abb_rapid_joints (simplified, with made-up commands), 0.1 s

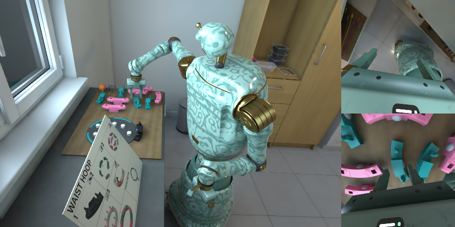R joints 76 108 -86 121 110 -81 139, 295 -510 847, 0 0 -100, -98 20 0, 50. L joints -16 -1 -1 136 51 -138 52, 254 237 692, 0 0 -100, 0 -100 0, 110. Torso joints 251. Base. Camera 697 665 1533, -42 -73 -54, -89 45 8
T_ROB_R: MoveAbsJ [76.2,108.5,-86.0,121.5,109.5,-81.4,139.0], v10, fine, tool0;
T_ROB_R: g_MoveTo 49.7;
T_ROB_L: MoveAbsJ [-16.5,-1.0,-0.5,135.8,51.2,-137.8,52.0], v10, fine, tool0;
T_ROB_L: g_MoveTo 110.0;
Set_torso [251.0];
Set_base [0.0,0.0,0.0];

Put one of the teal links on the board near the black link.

T_ROB_R: MoveAbsJ [75.3,107.6,-88.0,120.9,106.6,-78.0,138.5], v100, fine, tool0;
T_ROB_L: MoveAbsJ [-16.5,-0.9,-0.5,135.7,51.2,-137.7,52.0], v10, fine, tool0;
Set_base [0.1,0.1,0.0];
